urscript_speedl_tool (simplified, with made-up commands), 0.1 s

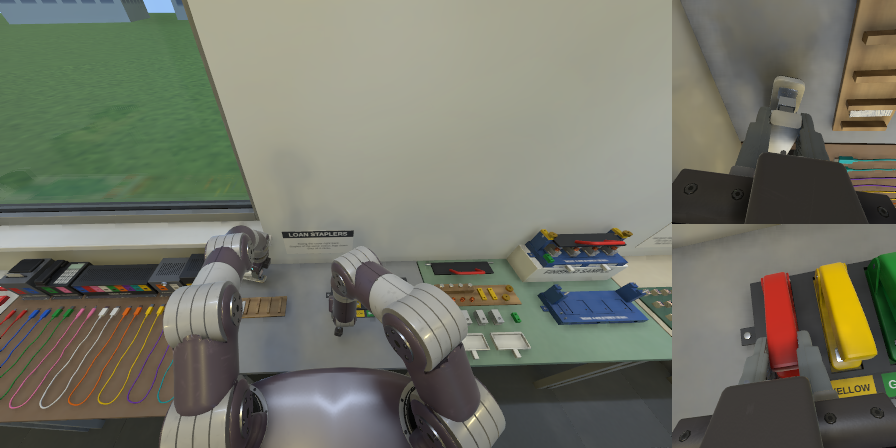R 21 835 433, -2 75 66, 100 0 3, 28. L -326 804 524, -25 97 5, -20 0 -98, 28. Base. Camera 895, 0 70 71, 100 0 0

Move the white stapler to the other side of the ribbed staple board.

right: speedl(in_tool([-0.009, -0.004, 0.012, 0.00, 0.00, 0.00]), a=5)
right: rq_move(254)
left: speedl(in_tool([-0.029, 0.016, -0.149, 0.00, 0.00, 0.00]), a=5)
left: rq_move(207)
set_base([0.000, 0.000, 0.00])
